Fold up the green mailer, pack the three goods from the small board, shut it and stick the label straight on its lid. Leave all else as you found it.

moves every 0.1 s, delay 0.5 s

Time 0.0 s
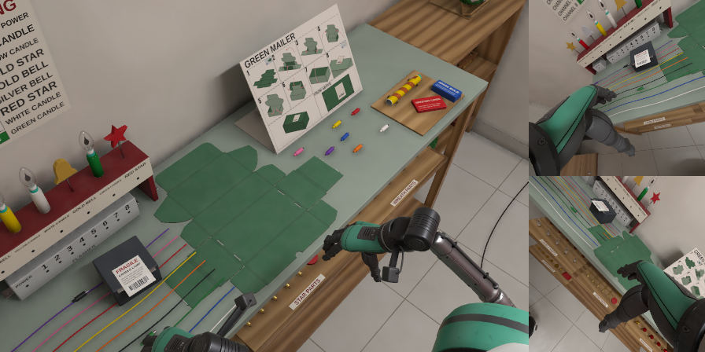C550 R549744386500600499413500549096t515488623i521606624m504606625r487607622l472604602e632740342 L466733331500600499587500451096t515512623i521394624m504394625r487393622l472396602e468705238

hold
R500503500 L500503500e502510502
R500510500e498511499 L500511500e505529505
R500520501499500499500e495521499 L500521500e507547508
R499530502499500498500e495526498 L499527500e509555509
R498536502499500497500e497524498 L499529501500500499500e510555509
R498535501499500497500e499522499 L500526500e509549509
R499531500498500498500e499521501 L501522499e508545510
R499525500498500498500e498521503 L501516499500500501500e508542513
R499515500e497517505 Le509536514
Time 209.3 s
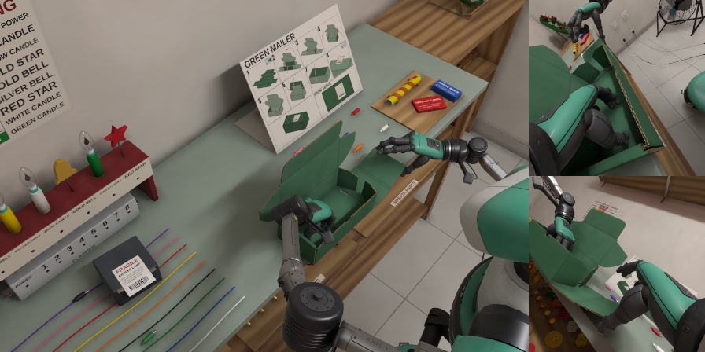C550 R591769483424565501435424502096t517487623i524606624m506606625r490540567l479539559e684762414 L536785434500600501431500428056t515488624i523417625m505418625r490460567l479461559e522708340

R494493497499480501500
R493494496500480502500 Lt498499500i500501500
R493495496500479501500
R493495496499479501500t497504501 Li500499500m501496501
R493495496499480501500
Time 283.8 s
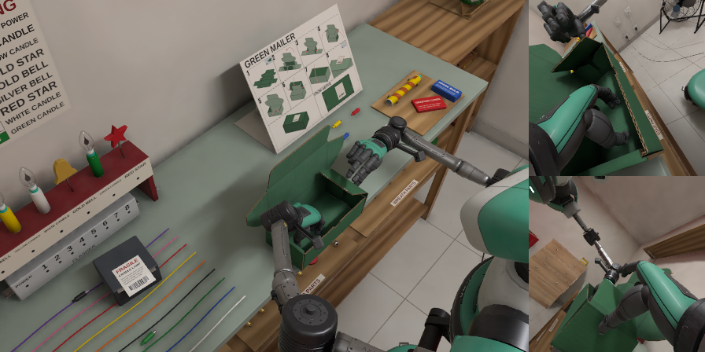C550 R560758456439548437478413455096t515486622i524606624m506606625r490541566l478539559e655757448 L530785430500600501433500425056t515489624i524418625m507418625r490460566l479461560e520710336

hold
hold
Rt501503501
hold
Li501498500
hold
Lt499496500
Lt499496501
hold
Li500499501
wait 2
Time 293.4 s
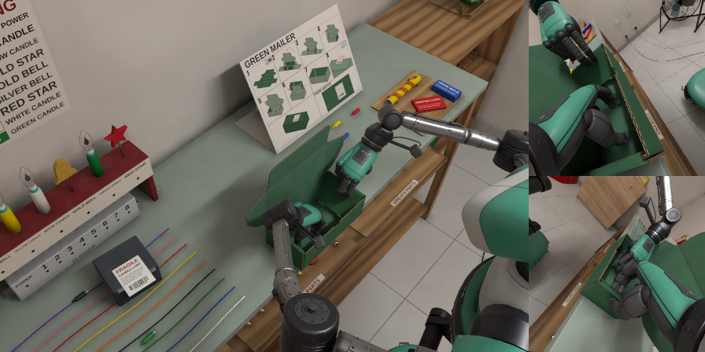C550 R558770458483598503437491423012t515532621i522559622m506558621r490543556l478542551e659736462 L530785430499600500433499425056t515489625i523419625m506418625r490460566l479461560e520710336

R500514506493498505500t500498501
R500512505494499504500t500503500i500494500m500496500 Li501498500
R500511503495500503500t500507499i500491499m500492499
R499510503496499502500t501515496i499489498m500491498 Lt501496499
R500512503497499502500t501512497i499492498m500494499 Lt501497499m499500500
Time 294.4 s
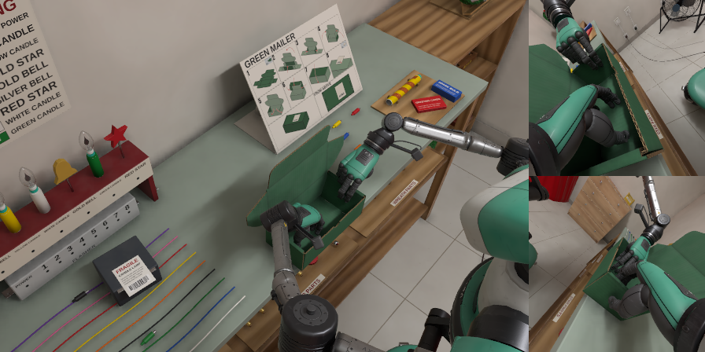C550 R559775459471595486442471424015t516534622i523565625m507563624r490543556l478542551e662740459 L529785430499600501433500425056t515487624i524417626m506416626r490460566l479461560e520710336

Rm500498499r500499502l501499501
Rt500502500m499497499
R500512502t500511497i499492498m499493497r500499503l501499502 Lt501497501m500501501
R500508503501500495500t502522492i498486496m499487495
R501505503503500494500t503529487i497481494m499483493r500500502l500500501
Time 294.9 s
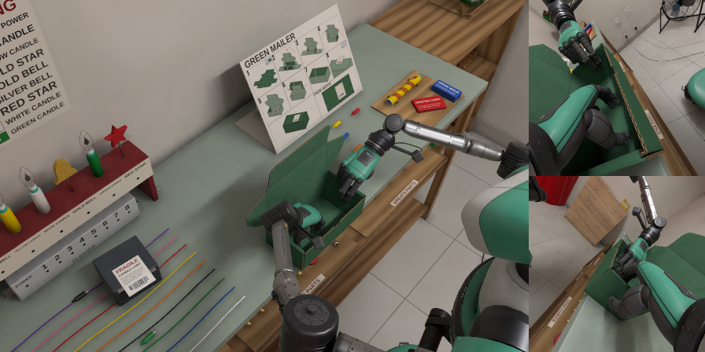C550 R559776459467593484443467425019t516532623i524566625m507565625r490543555l478542551e662742458 L530785430499600501433500425056t515488624i523417625m506417625r490460566l479461560e520710336

R501501503504500494500r499500500l500501499
R501499503504501495500t503527488i497480494m499483493
hold
Rm500484493l500500499
R500501504500500499500t503528487
Lt501497500
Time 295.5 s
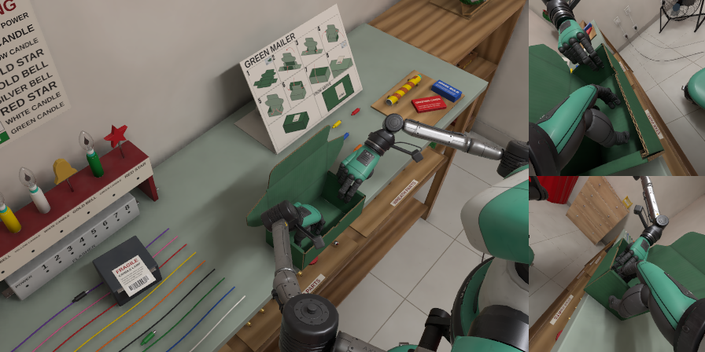C550 R559776459470595487442471424016t516535622i523566625m506564625r490543557l478541553e662740459 L530785430499600500433499425056t515489625i524418625m506417625r490460566l479461560e520710336

Li500500501
hold
hold
Lt500497499
Li499499500
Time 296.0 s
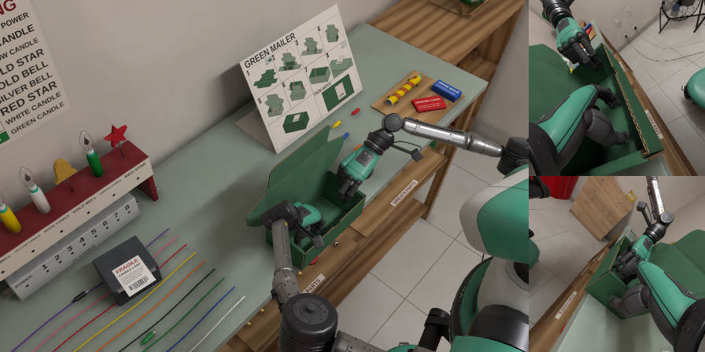C550 R559776459473596490440475424015t515535623i522565625m505563625r489543556l478542551e662739459 L530785430499600500433499426056t515489625i524418625m507417625r490460566l479461560e520710336

hold
hold
R501500505497499502500
R502500505494499505500
R502500506492499507500 Li500499500
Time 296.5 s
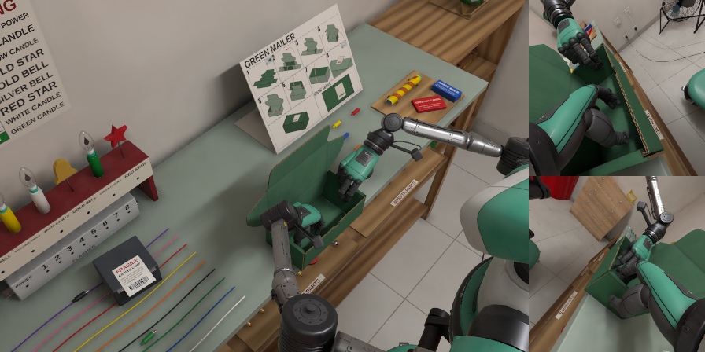C550 R559776459473596489440475424015t515535623i522565625m505563625r489543556l478541551e662739460 L530785430500600501433500426056t515489625i524418626m507418626r490460566l479461560e520710336

R502500505492499507500 Lt501496501
R502499505491498507500
R502499505491498507500t503526488i499480492m500482491r500501499
R502499506491498507500
R502499505491499507500
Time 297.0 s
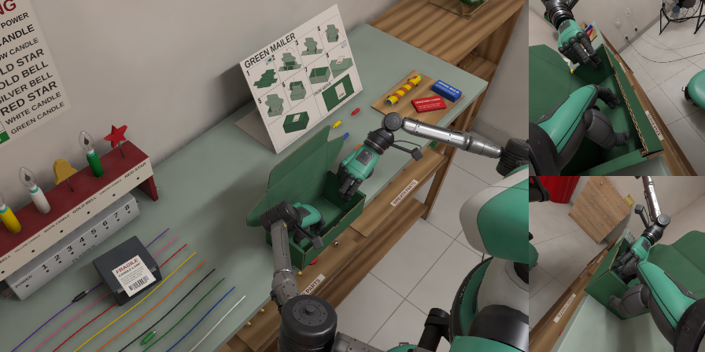C550 R559776459469594484442468425014t515535623i522565626m505564625r489543556l478541551e662742458 L530785430500600501433501426056t515489624i524418626m506418625r490460566l479461560e520710336

R502499504494499505500
Ri497483493
Lt500496500i499499500
Ri497485494m499486492
hold
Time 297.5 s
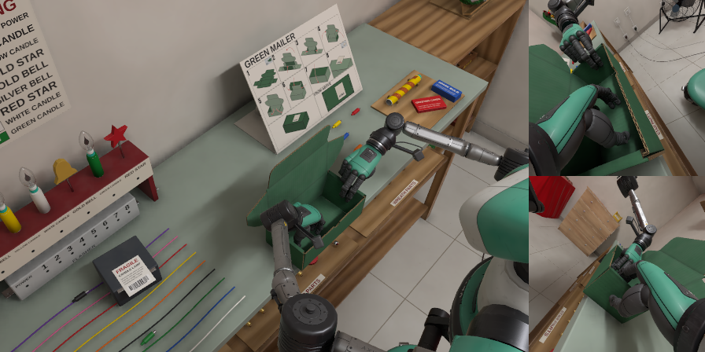C550 R559776460459586470449452429013t516536622i524565626m507563625r489544556l478542551e661747455 L530785430499600500433500426056t515489624i524418625m506417625r490460566l479461560e520710336

R500498501500500499500t501513495i498492497m499493496
R499497498504501496500t500499500i501500500m499500500r500500499
R497497496507501493500i501501500m500501500r500500501
R497499495509501491500t500499500i501502500m500502500r500500501
R496501497510502491500t501501499
R496502498510502491500i500501500e502485509
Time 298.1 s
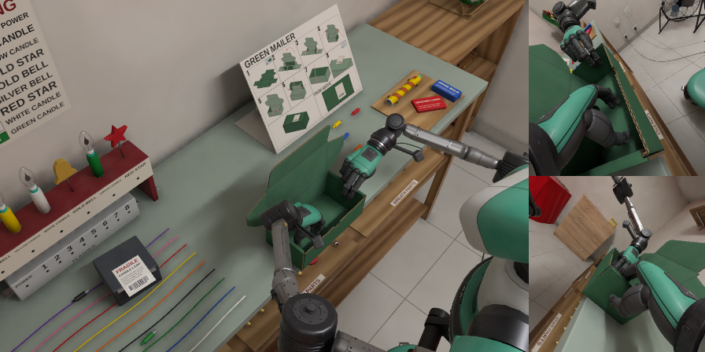C550 R559776460457584468451448430011t516536622i524563625m507561625r490544556l478542551e661747455 L530785430499600500433500426056t515489624i524418625m506417625r490460566l479461560e520710336

R496503498510502491500i500499500
R496504499510502491500t501503499
R496504499510502491500t501504499
R496505499510502491500
R497505499509502493500
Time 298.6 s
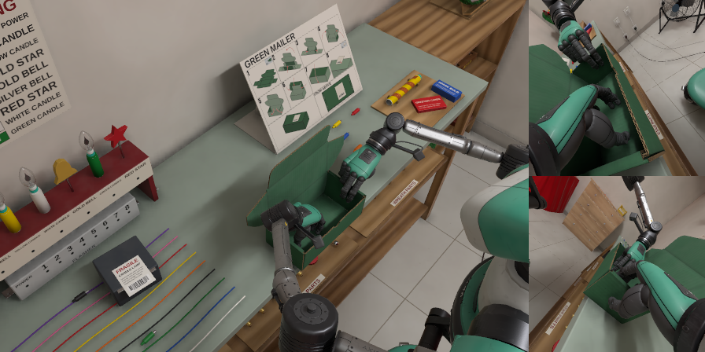C550 R559775459468593482443466425018t515531623i525565625m507563625r490543557l478542551e662741458 L530785430499600500433500426056t515489624i524418625m506418625r490460566l479461560e520710336

Rt501505499
R498504500501500498500 Li500498501
Rt501506499 Lt501495501
hold
Rt500497501i499499500m500498500r500497510l501498509
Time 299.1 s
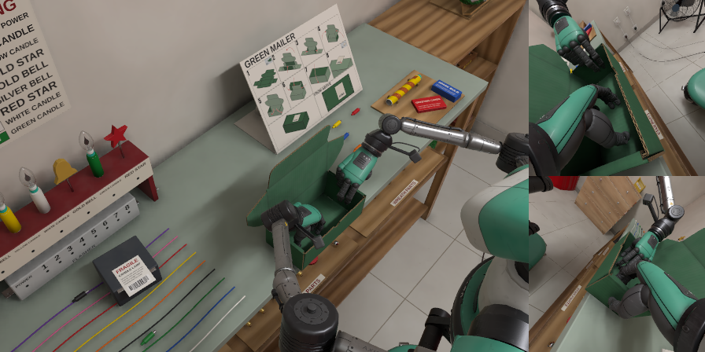C550 R559776458481598499438487423017t516531622i525564625m507564625r490543556l478542551e661737461 L530785430499600500433500426056t515489624i524418625m506418625r490460566l479461560e520710336

R499504501t499495501i499496500m500496500
R499504502499500500500t499495501m500496500 Lt501495500
R500506503498500500500i500496500m500495500
R500506503i500496500m500495500
R501507504i500500501m500495500 Lt501496499
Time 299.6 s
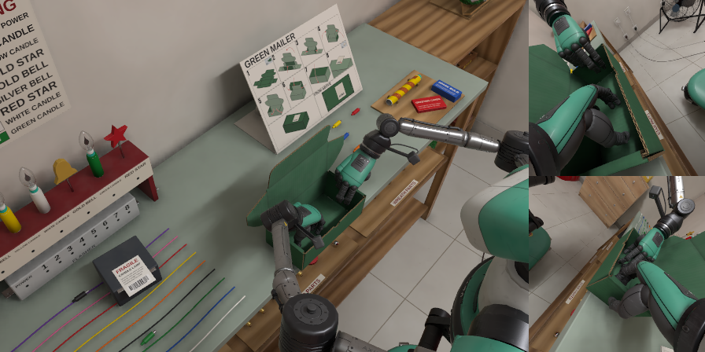C550 R559776458484599504437493423017t516531623i525564625m507564625r490543556l478541551e660736462 L530785430499600500433500426056t515489625i524418626m506418625r490460566l479461560e520710336

R501507504498499500500t500503500i499499500m500499499
R502506505494498503500t501514497i498494498m499494497r500500501l501500498 Lm500501500
R502506506489498507500t503526491i497487494m499488493r500500499
R503506507487498509500t504532486i497483492m498484491r500501497l501500497 Lt501497500
R503505507486498510500m499484491l501500497
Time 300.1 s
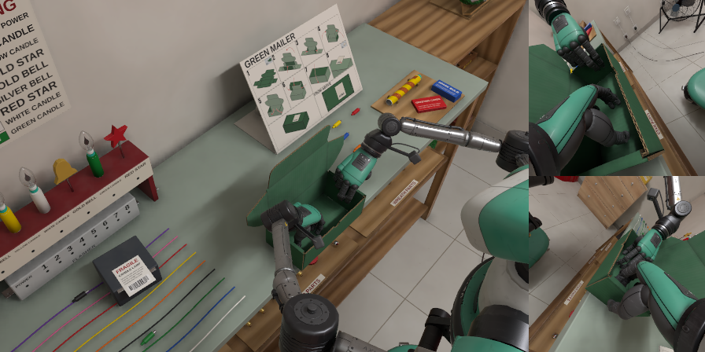C550 R559776458483598503437491423018t515526624i524560625m507558625r490540563l478539560e661736462 L530785430499600500433500426056t515488625i524418626m506417626r490460566l479461560e520710336

R503504507486498510500t503529487i498482492m499482490r500501498 Lm500502500
R502504506486498510500r500501498l500500498
R503504505485498510500t503527488r500501498l500500498 Li499500499
R502502505486498510500t503527488i496484493m500483491r500501497l500500498
R502502505491498507500 Lt501497501
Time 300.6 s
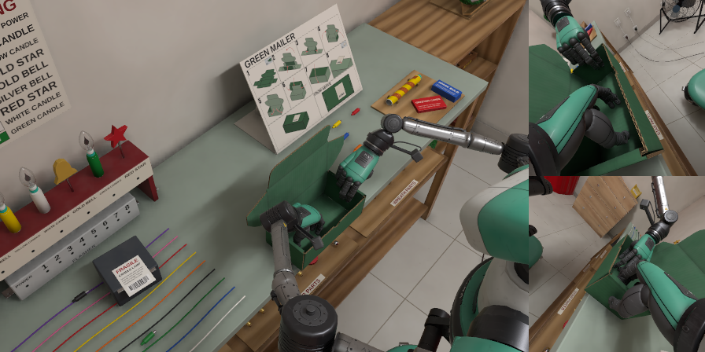C550 R559775459474596492440477423010t515534623i523559625m506557625r490542562l479540558e663738460 L529785430500600501433500426056t515488624i524417626m506417625r490460566l479461560e520710336

Ri495483494m501483491r500500498l500501498
R501502504497499502500 Li500500501m500502501
hold
Ri497479492r500500498l500501498
R500502504499499500500t504521492i498483494m499486492 Li500500501
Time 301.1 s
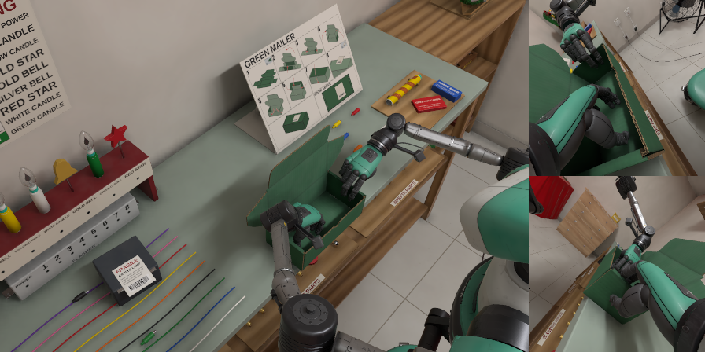C550 R560776459459586470449451429005t515536622i525557624m504555624r490544559l479540554e662745456 L530785430499600500433500426056t515489624i524417625m506417625r490460566l479461560e520710336

R499502503503500496500t503517494i498485495m499488493
R498502502506501493500t502514496i497487496m500489494
R498502502508501492500t502512497i498489497m500490495l500501500e501487509
R497503502509502492500t501510497 Lm500502500
R497504501509502491500t501509497i499491497m499490495
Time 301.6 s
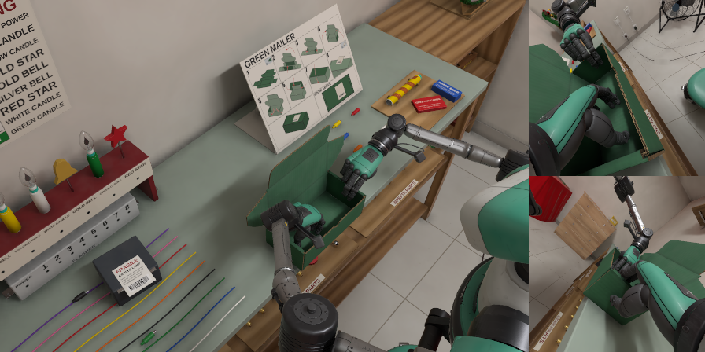C550 R560776459458585470450450429005t515536622i524559625m506555625r490544557l478541552e662745455 L530785430499600500433499426056t515488625i523417625m506417625r490460566l479461560e520710336

R497506502507502493500 Lt501497500
R498509502504501496500t501508498m500491495
R498512503t500508498i498493497m499492496
R499516503 Li501500500
R499517503t501509497i499494498m499494497 Lt501498500
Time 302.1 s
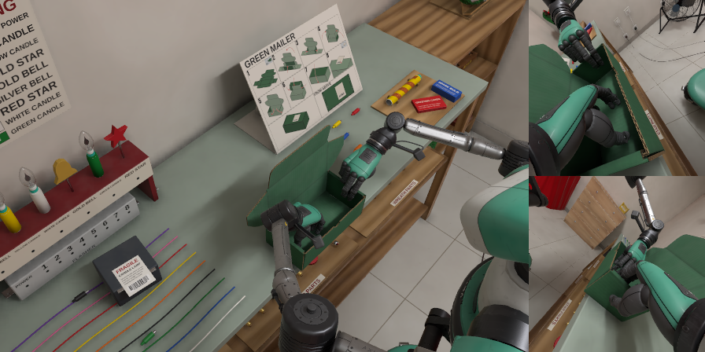C550 R560775459468593483443466425005t515536623i523557625m506555626r490544556l478542551e663740459 L530785430499600500433500426056t515489625i523418626m506418625r490460566l479461560e520710336

hold
Rr500499500
hold
Lm500500501
R499515503499500497500t500507498i499496498m500495498
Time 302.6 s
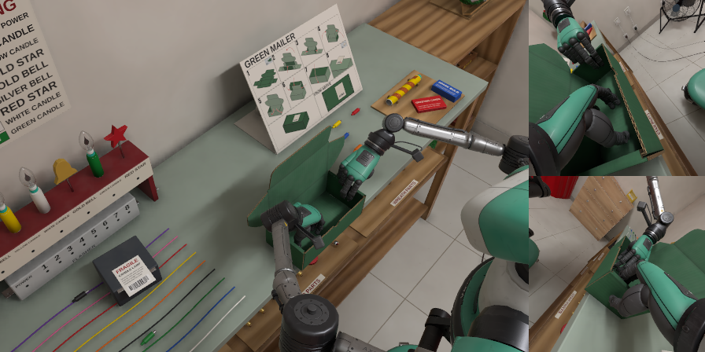C550 R559776459472596490440475424005t515535623i523556625m506554625r490544555l478542551e663738460 L530785430499600501433500425055t515488625i523417626m506418625r490460566l479461560e520710336

R499516503500500496500t500502499i500499499m500498499r500500501
R499516503501500495500t500499500i500501500m500501500r500500501
R500516503503501494500t500499500i500501500m500501500
R500516503504501493500t500498500i500502500m500502500
R500516503504501492500t500497500i500502500m500502500r500500501 Lm500499501
R500516503504502491500t500497500i500503500m500503499 Li502501501
R501516503505502491500t500499500
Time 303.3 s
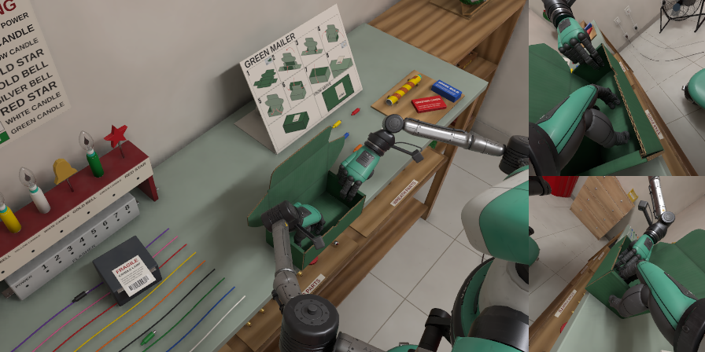C550 R559776459473596492440477423006t516535622i524557625m506555625r490544555l478542551e662738460 L530785430499600501434500425055t515488624i523417625m506418625r490460566l479461560e520710336

R501516503504501491500t500501500 Lt501499500
R501516503502500493500
Lt501499500
Rt500501500 Li501501500m499499500
Rr499501503
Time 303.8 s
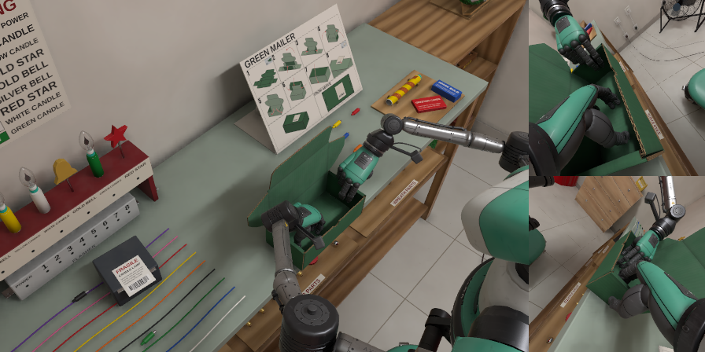C550 R559776460480598502437489423013t516532623i524560625m506559625r490544554l478542551e662735462 L530785430499600501434500425055t515488624i524417625m507418625r490460566l479461560e520710336

Lm499498500
R501513503497500498500t499500502i500496500m500497501r500497512l501497509 L500506498t501503500i501498500m499495500
R500510503495500499500 L501489498498501500500t501504500m500494500
R500506502494500500500t499501502i499495500 L501471498i501498500
R500502501494499501500t500504500i499501500m500501500 L501456500t499502500m500499500
R500501500495499501500t500505500r500500505 L500455497500500500500i499499500m500502500
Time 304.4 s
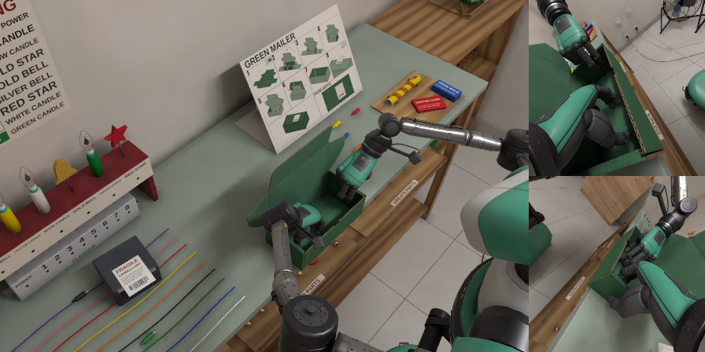C550 R559777460484598507437496423013t516533623i524561625m506560624r490544554l478542551e661735462 L530785430499600501434500425055t515488624i524417626m506418625r490460566l479461560e520710336

R499502500t500506500 L498456492500499499500i499500500
Rt500505500 L493461480502496498500
Rt501512496i499493498m499494498r500500501l501500499 L487471466504493497500
R501503503t503524488i498486495m499487494r500500498l501500497 L483479455505491496500
R502503509t505534481i497481492m499483491r500500497 L481483451505490495500
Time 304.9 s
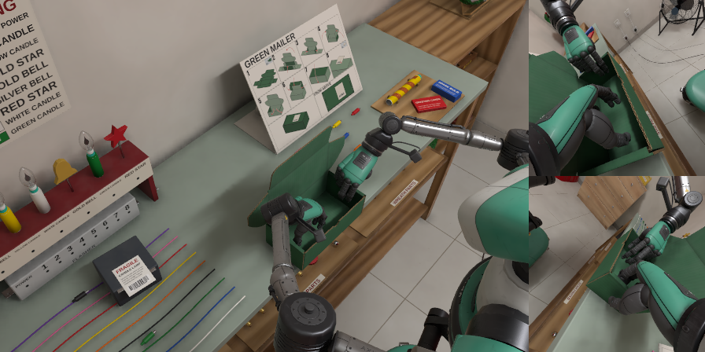C550 R559776460481598502437490423010t515534625i524560626m506559626r490540563l478539560e662735462 L530775429499600499433499426063t516492624i525415626m506412625r490460566l479461560e518704334

R504503515i497483493 L481485450505490495500
R506502518i497483493r500500497l501500497 L482487450504490496500
R506502518m498484492 L483490449504490497500
R506502517r500500497 L483493448503489497500
R506502517t503529485i497484494m498486493r500501497l500500498 L484496447503489498500
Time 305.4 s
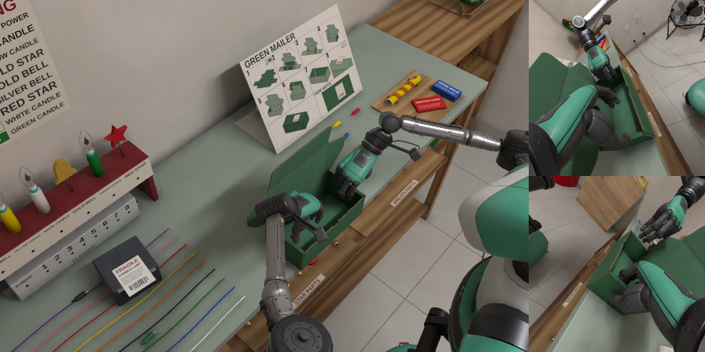C550 R559776460481598500438488423005t515538624i523559625m506558625r490540564l479539559e661736462 L526757417502600505440505420062t515492624i524415626m506415625r490460566l479461560e514694316

R506502517t504532483i497483493m497484492l500500498 L484497447502489499500
R505502514r500501498l500501498 L485498447502489499500
Rr499501498l500501498 L485499447502489498500
L485499447502489498500
R500501501 L484498447502489499500
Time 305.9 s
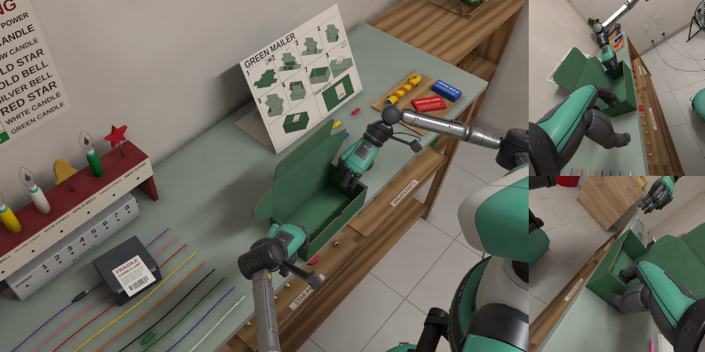C550 R562776469481598499438487423003t516540624i524558625m508558625r490540559l479539555e661735462 L516750389506599515458516411062t515492624i524415626m506415625r490460566l479461560e517695278

Rr500501499l500501499 L484498447502488499500
L484498447502488499500
L484498447502489499500
L485498447502489499500
Rt504529485i497484493m501485492r500501500 L488499458501491499500e532512484
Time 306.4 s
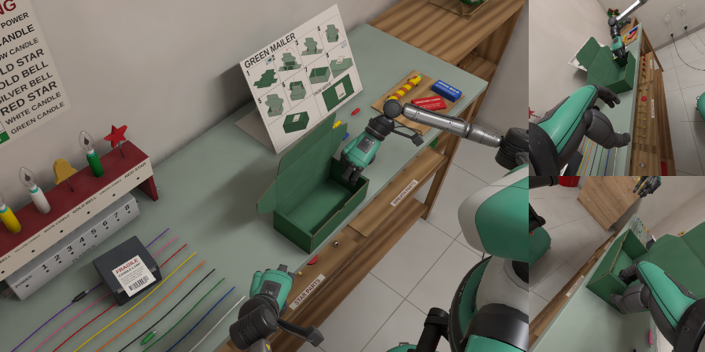C550 R563776473481598499438487423003t514540623i523558625m504558625r490542556l479540552e661735462 L510749365505598521475521406062t515492624i524415626m506415625r490460566l479461560e529700256

Rt504530485i497483493m501484492 L494500478e516509493
Rt504529485i497484493m500485492l500501500
Rt503524489i498487495m499488494 L499501500
Rt503522490
Rt503518493i499490497m500490496
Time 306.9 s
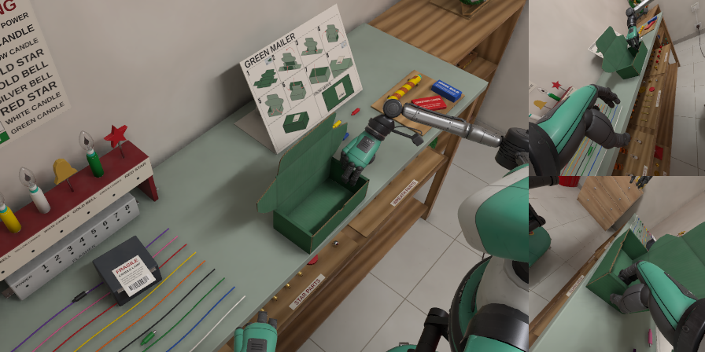C550 R563776473481598499438488423003t514540623i523558625m504558625r490543556l478541551e661735462 L502747339501597526494526404062t515492624i524415626m506415625r490460566l479461560e550707239

Rt501507498i500497499m500497499
Rt500500499i500501500m499500500
R500500501t500499500i500502500m500501500
Rt500499500i499502500m500502500
R500499500t500498500i499502500m500502500
